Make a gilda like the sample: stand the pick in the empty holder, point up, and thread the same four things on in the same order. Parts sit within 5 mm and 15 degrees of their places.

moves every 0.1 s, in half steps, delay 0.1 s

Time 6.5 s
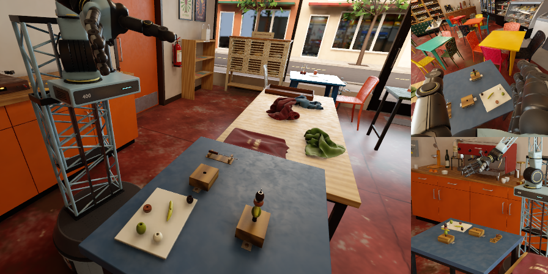C527 R461510383572536441432521430152t500408676i530590678m500590678r470590678e364410500

hold
Ri500503499r500503499
Ri500513494r500513494
Ri500520490r500520490
Ri500528482r500528482
Ri500522485r500522485
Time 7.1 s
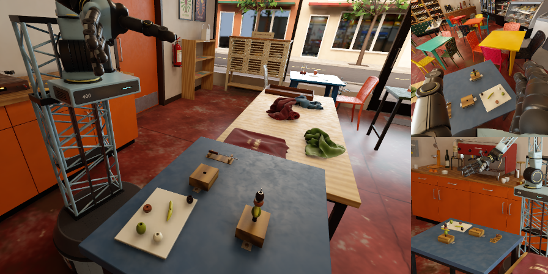C527 R461510383572536441432521430152t500408676i530609669m500590678r470609669e364410500

Ri500515489r500515489
Ri500507494r500507494
hold
Ri500501498r500501498
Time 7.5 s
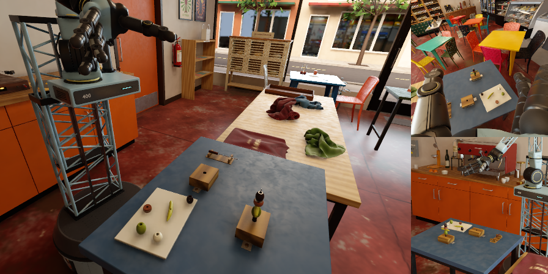C527 R461510383572536441432521430152t500407676i530623659m500590678r470623659e364410500

Ri500503497r500503497
Ri500503497r500503497
Ri500503497r500503497
hold
Ri500503497r500503497
Ri500503497r500503497
Ri500503497r500503497e507500505
Ri500503497r500503497
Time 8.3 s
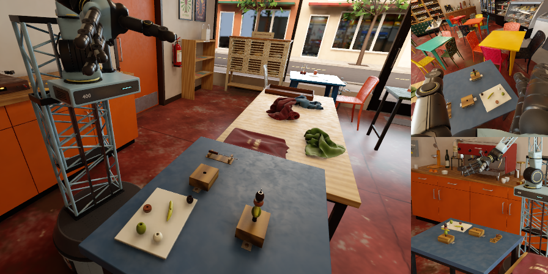C527 R461510384572536441432521430152t500407676i530617663m500590678r470617663e364410500

hold
hold
hold
Ri500506495r500506495
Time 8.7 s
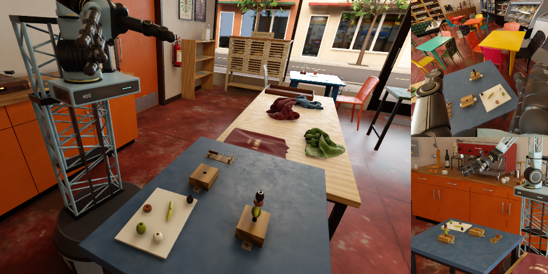C527 R461510383572536441432521430152t500407676i530616665m500590678r470616665e365410500

Re507500505
hold
Ri500505496r500505496
Ri500505496r500505496
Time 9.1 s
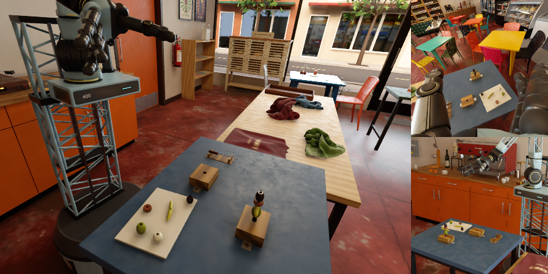C527 R461510383572536441432521430152t500407676i530618663m500590678r470618663e366410501

Ri500505496r500505496
Ri500504496r500504496e508500503
Ri500503497r500503497
hold
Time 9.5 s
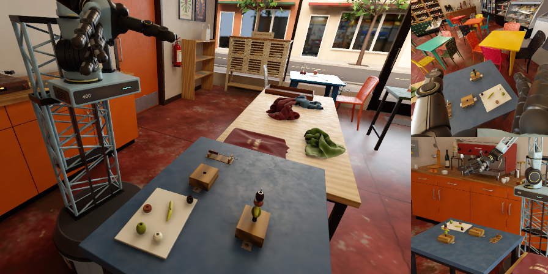C527 R461509383572536441432521430152t500407676i530623659m500590678r470623659e367410501

hold
hold
Re508502506
hold
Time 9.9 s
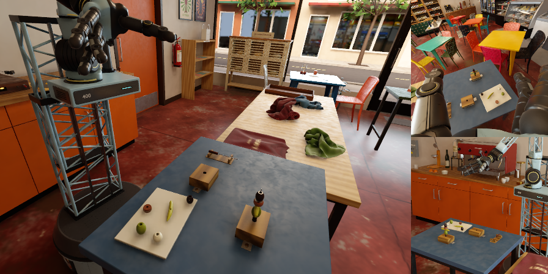C527 R461509383572536441432521430152t500407676i530624657m500590678r470624657e367410501

hold
R500500500
Re508500503
hold
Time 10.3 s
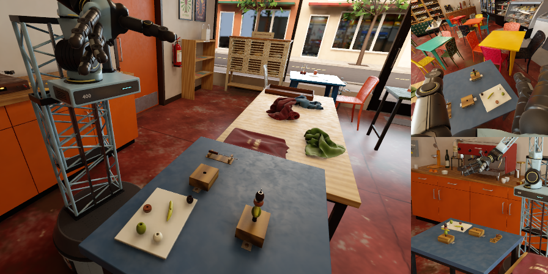C527 R461509383572536441432521430152t500407676i530624657m500590678r470624657e368410502

hold
Re510500505
hold
R500502500e511502506
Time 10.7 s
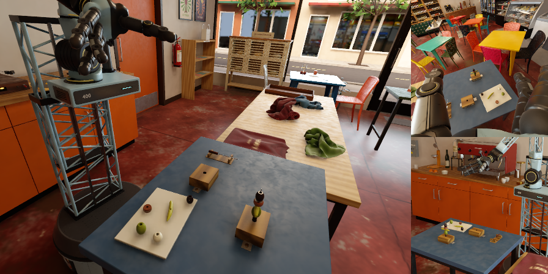C527 R461509383572536441432521430152t500407676i530624657m500590678r470624657e370410503

Re511502506
hold
Re510500505
hold
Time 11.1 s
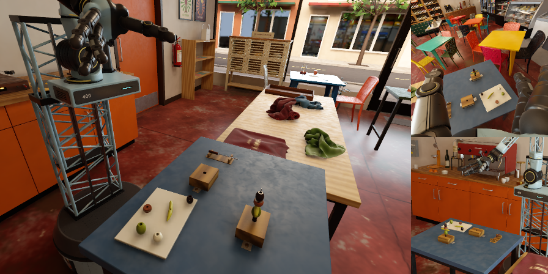C527 R461510384572536441432521430152t500407676i530624657m500590678r470624657e371411504

Re514502509
hold
R500502500501500501500t500503500m500498500e515502508
R507508505503498506500t500506500m500494500e514500506
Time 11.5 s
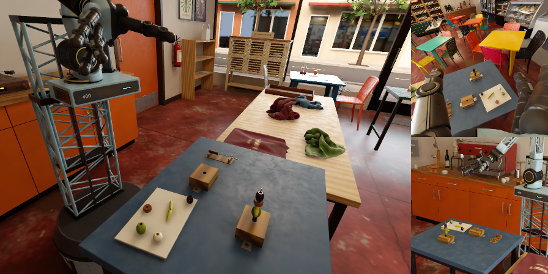C527 R461510384572536441432521430152t500407676i530625657m500590678r470625657e375411506

R514516509505498509500t500509500m500491500e506500500
R521522514507496510500t500510500m500490500e493500490
R526530520511494515500t500510499m500490499
R531536523512494519500t500509499m500489499
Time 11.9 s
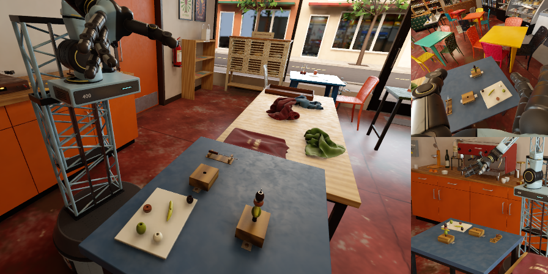C527 R464513386572541444432520429141t500416676i530625657m500581679r470625657e375411505

R537540526513492520500t500507500m500489500
R538542527514492522500t500506500m500489500
R537542526514492522500t500506500m500489500
R534538523513494520500t500507500m500489500
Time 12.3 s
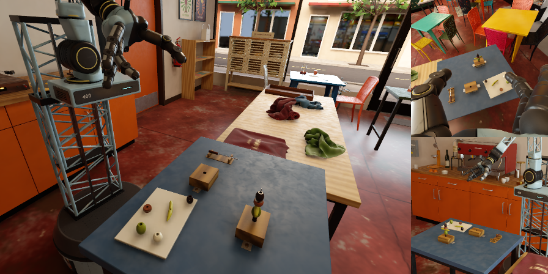C527 R471521391567556452433517427119t500426676i530625657m500567678r470625657e367411495

R531536523512494519500t500508500m500489500
R533538524512492519500t500508499m500489500e452526379
R536540524513492520500t500509500m500488500
R541544530514492522500t500509500m500488500
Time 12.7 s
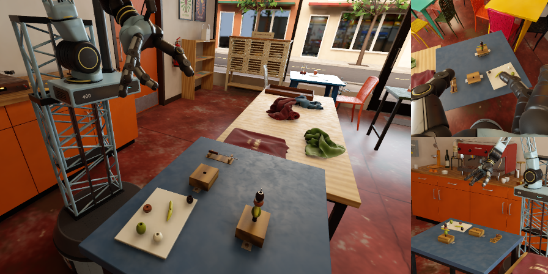C527 R478529396560569460434514426097t500434676i530625657m500554678r470625657e356414473

R542544529513492523500t500509500m500488500
R542546529514490525500t500509500m500488500
R544548531514490525500t500509500m500488500
R542548529514492525500t500509500m500488500e547554406
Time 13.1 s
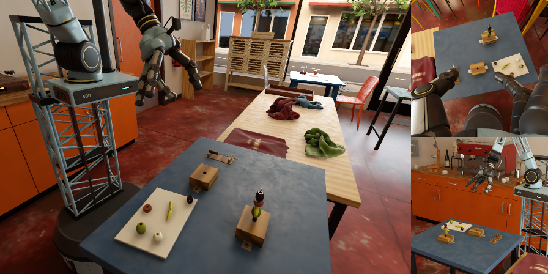C527 R487540402549582471437511423074t500443676i530625657m500540678r470625657e357423448

R542546532513492526500t500510500m500489500e558554415
R544546533513492526500t500511500m500495500e569554427
R544548531513492526500t500512500m500496500e577554436
R544548531511490525500t500512500e582556445
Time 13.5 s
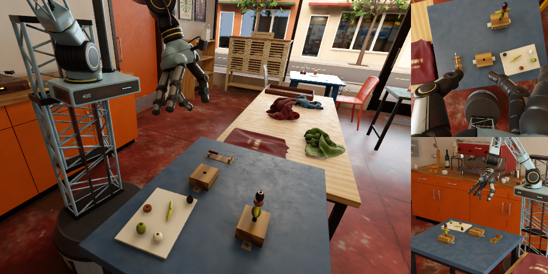C527 R497552410532593484440507420049t500455676i530625657m500528678r470625657e373437427

R544546531510490526500t500512500e586558452
R544548531510492526500t500512500e590560459
R547548531510492526500t500506498i500498502m500490497r500498502e594562467
R545548529510492526500t500501500i500501500m500499500r500501500e595564474
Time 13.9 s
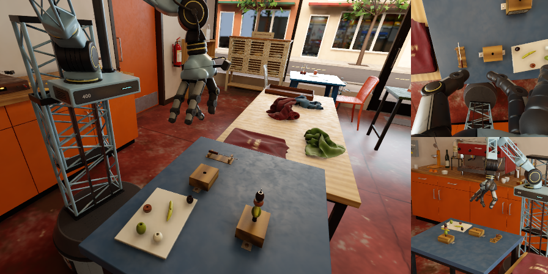C527 R506563416514599493445502417034t500468676i530625657m500526678r470625657e392450418

R544548531510492526500t500502500e597566482
R545548532510492526500t500506499i500499501m500496499r500499501e598568489
R545550532510492526500t500513496i500495504m500483494r500495504e601572495
R544550531509492525500t500502500i500500499m500502500r500500499e599574502
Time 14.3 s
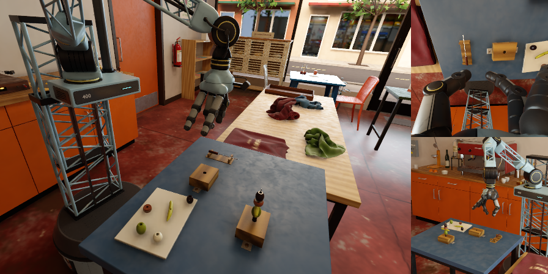C527 R514572422497600501449499414029t500471676i530624657m500523677r470624657e408461415

R541552528509492525500t500498501i500503497m500508502r500503497e594574509
R537552526507492523500i500505496r500505496e588570514
R531552523505494517500e574564514
R523550517504494513500i500504496r500504496e556554511
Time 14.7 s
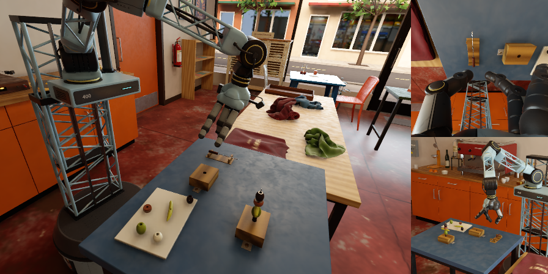C527 R523584429477597508455496411028t500473675i530622659m500524677r470622659e432480417

R515544511502496509500i500502498r500502498e541542509
R510538508501498507500e528534504
R504530504
R503522500
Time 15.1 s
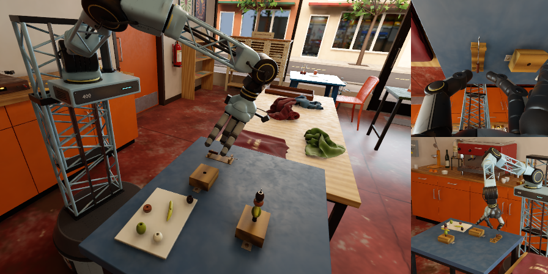C527 R526593431470595509458495410029t500473676i530625657m500525678r470625657e439488418

R500514500
R500508500
R500504500
R500502500
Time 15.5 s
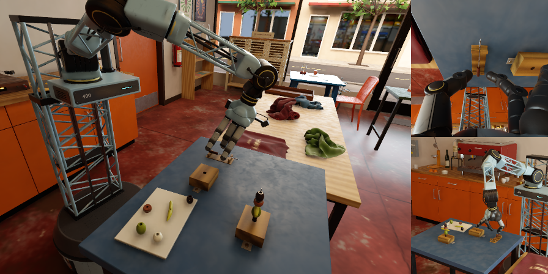C527 R526596431470595509458495410030t500473676i530625657m500525678r470625657e439489418

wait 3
R500500500
hold
hold
R500502500
R501516499t500503500m500497500
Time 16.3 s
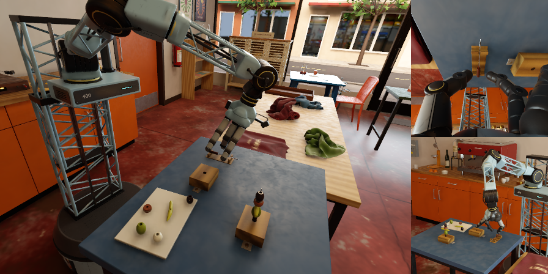C527 R527597431470595509457495410030t500473676i530625657m500525678r470625657e439489418

R502532496t500504500m500496500
R503542494t500504500e509528495
R504544496t500504500m500496500e509530495
R503536500t500504500m500496500e507524496
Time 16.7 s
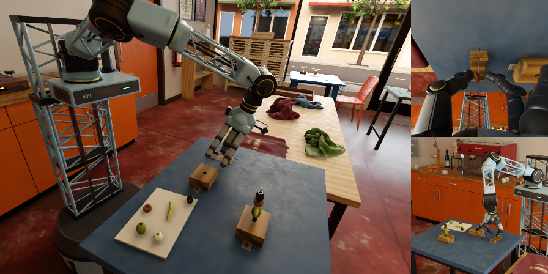C527 R527603430470595509458495410023t500476676i530625657m500522678r470625657e441493417

R501526501t500504500m500496500
R500516500t500502499i500499501m500496499r500499501
R499514499t500510497i500495504m500485495r500495504
Rt500501501i500500499m500499501r500499500
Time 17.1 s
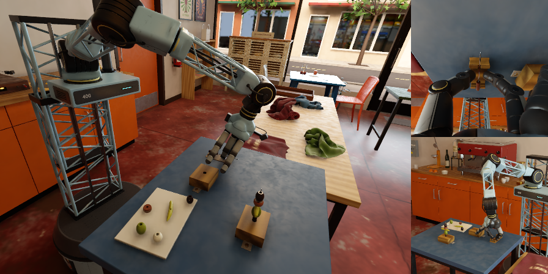C527 R527609430470595509458495410011t500481675i530624658m500515676r470624658e442497417

R500504500t500506498i500498502m500492497r500498502
R500500500t500497502i500503497m500507503r500503497
Rt500498501i500502499
Rt500498501m500504502
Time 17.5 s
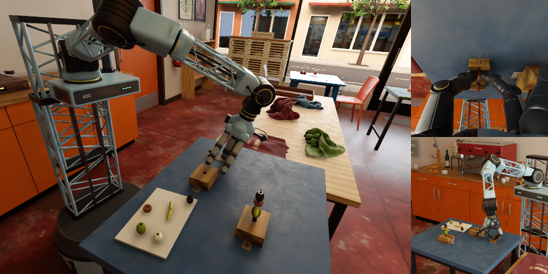C527 R527610430470595509458495410009t500482675i530624658m500515677r470623658e442497417

Rt500503501m500497501
hold
Rt500504500m500495500
Rt500505500m500495500
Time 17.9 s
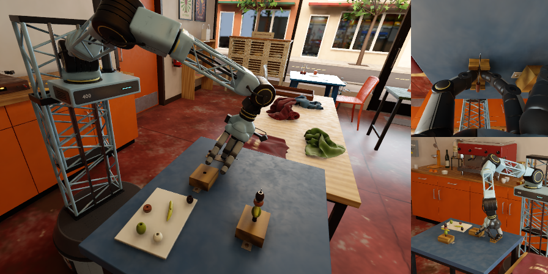C527 R527610430470595509458495410004t500485676i530625657m500512678r470624657e442497417

Rt500505500m500495500
Rt500505500m500496500
Rt500502499i500499501m500496498r500500501
Rt500504498i500496504m500492496r500497503
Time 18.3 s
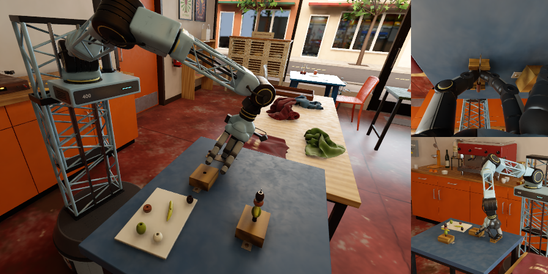C527 R527610430470595509458495410000t500488676i530625657m500510679r470625656e442497417

Ri500492507r500493506
Rt500506498i500491507m500491497r500491508
Ri500492507m500491497r500493506
Ri500494505r500496503e506484513
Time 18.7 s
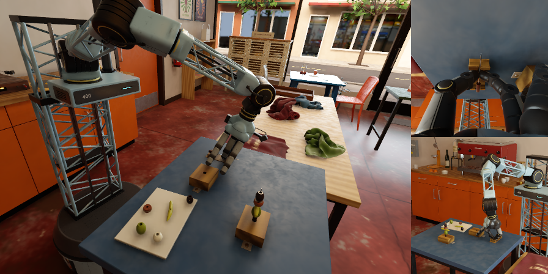C527 R527610430470595509458495410000t500488676i530617664m500509678r470615665e442497417

Ri500492505e514468528
Ri500495503e517460536
Ri500498501m500491496r500498501e518462538
R500500500e516464539
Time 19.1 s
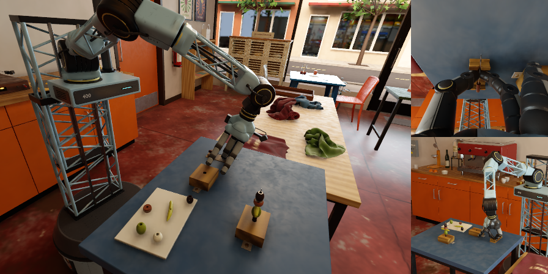C527 R527610430470595509458495410000t500488676i530605672m500509679r470611668e446490424

Rr500498501e516468539
Rr500495503e516470539
Re518472541
Rr500495503e518474541
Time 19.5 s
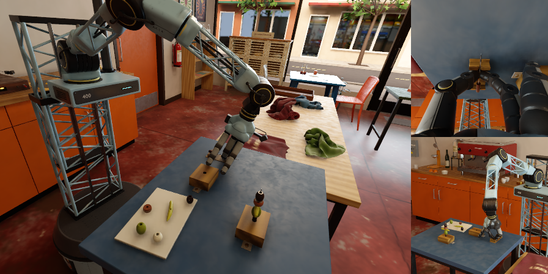C527 R527610430470595509458495410000t500488676i530605672m500509678r470607670e449484432

R500502500r500496502e518478541
Re519480542
Re518482543
Rr500495503e518484541
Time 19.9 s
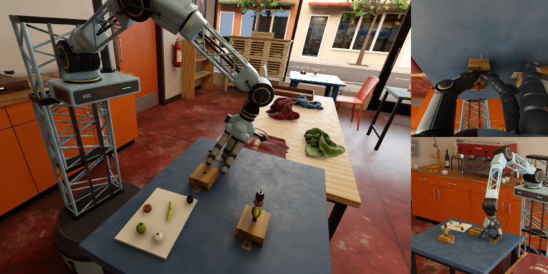C527 R527610430470595508458494410000t500488676i530605672m500509678r470607670e453480439

Re518486541
R500502500501502499500e518488541
Re518490541
Re516490539
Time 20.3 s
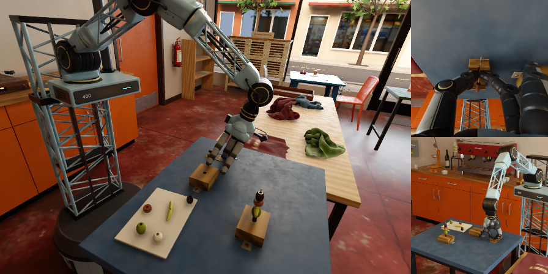C527 R527609430470595509457494410000t500488676i530605672m500509678r470606671e458476450

R499490501
R499470501
R496442496499500496500
R493420493498498491500
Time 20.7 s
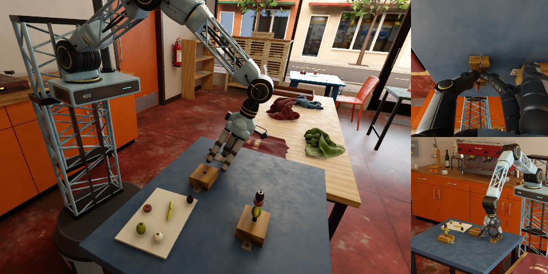C527 R527605430470595509457495410000t500488676i530605672m500509678r470602673e458474454

R487428485493498480500e442420504
R477454472485500465500e417408489
R469472463481500458500e401408479
R466476463480500454500e396414481
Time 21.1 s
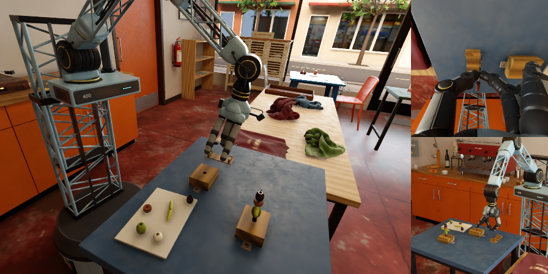C527 R524593426488599500457495410000t500488676i530605672m500509678r470602673e446458454

R466478463480500451500e399422486
R468478462479500449500e410434495
R471480465480500454500e429446511
R477486475483500464500e458460525
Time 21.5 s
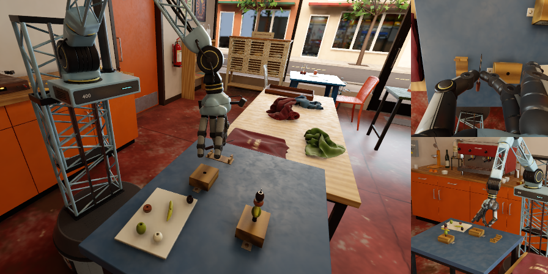C527 R518588416527595483456497410000t500488676i530605672m500509678r470602673e422439452

R483492481487500471500
R485494481490500474500
R484492479489500475500
R484490479489500475500
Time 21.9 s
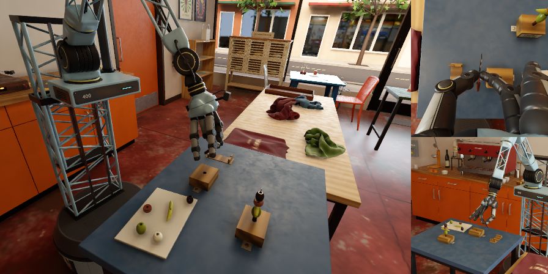C527 R515586413543587477456498410000t500488676i530605672m500509678r470602673e420435458

R484492482489500473500e527494559
R483490478489500473500
R482490474486500472500
R480488472485500468500e517510501
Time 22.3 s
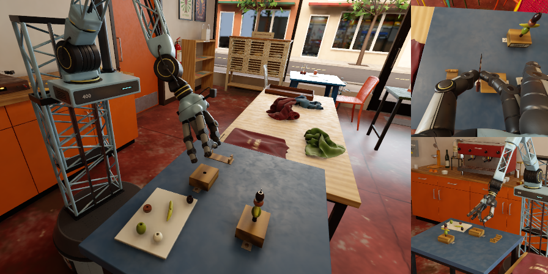C527 R511583408561573470457499410000t500488676i530605672m500509678r470602673e425433470

R478488466481500461500e510518467
R472488460480500456500e506528438
R472490460480500456500e506538420
R479500468484500461500e517550420
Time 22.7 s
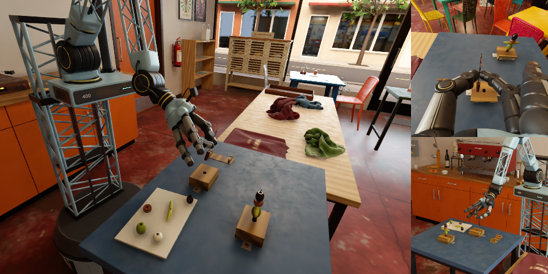C527 R507580401579548462457499410000t500488676i530605672m500509678r470602673e426438460

R483522475487500468500
R489534485493500480500
R496532496496500490500
R500520500
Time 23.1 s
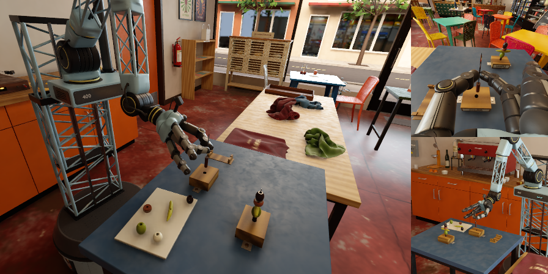C527 R504583397585533459457500410000t500488676i530605672m500509678r470602673e431447450

R500512500
R500506500
hold
hold
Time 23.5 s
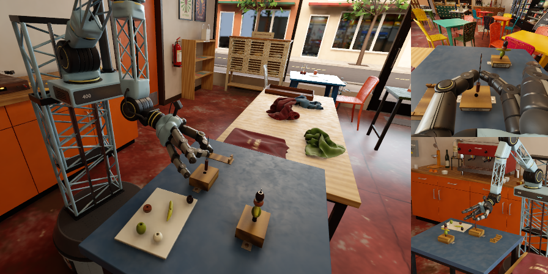C527 R504586397586532459457500410000t500488676i530605672m500509678r470602673e433450448

hold
R500502500
R497506503
R497508506
R497510506
R497510506
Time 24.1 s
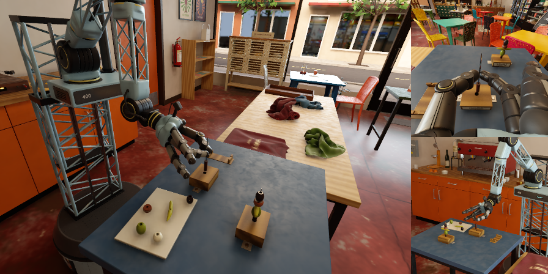C527 R504587398586532459457500410000t500488676i530605672m500509678r470602673e434451447

R497510503
R499508501
R500506500
R500504500
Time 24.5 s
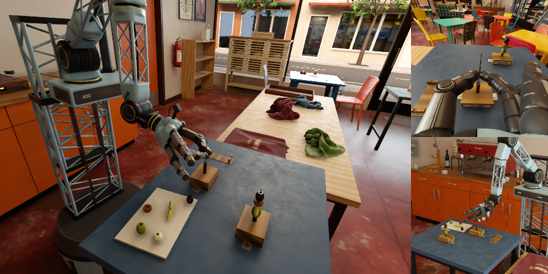C527 R503589398586532459457500410000t500488676i530605672m500509678r470602673e435453446

hold
R499502501
hold
R500504500
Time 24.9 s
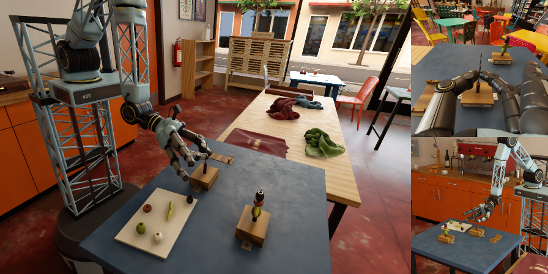C527 R503590398586532459457500410000t500488676i530605672m500509678r470602673e435453446

hold
hold
R500502500
R500504500
